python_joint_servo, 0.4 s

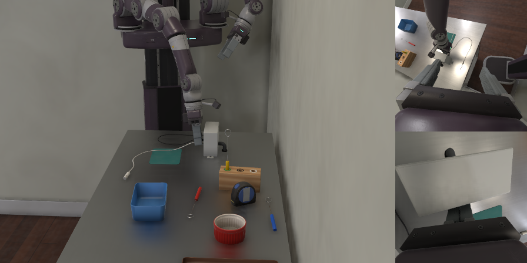R joints -24 90 -4 63 -10 15 137, 569 27 34, 27 7 -96, 94 -24 25, 6. L joints 23 12 30 121 70 43 -3, 373 166 316, 25 -59 -77, -95 0 -31, 94. Torso joints 902. Base. Camera 2435 -301 817, -92 16 -36, 17 98 0
right.servo_j([-0.420, 1.567, -0.068, 1.096, -0.176, 0.270, 2.387])
right.gripper.move(0.006)
left.servo_j([0.401, 0.204, 0.523, 2.108, 1.220, 0.746, -0.044])
left.gripper.move(0.094)
torso.move(0.902)
base.move(0.000, 0.000, 0.000)

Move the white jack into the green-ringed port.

right.servo_j([-0.441, 1.603, -0.087, 1.035, -0.157, 0.311, 2.382])
right.gripper.move(0.000)
left.servo_j([0.406, 0.211, 0.521, 2.102, 1.213, 0.750, -0.041])
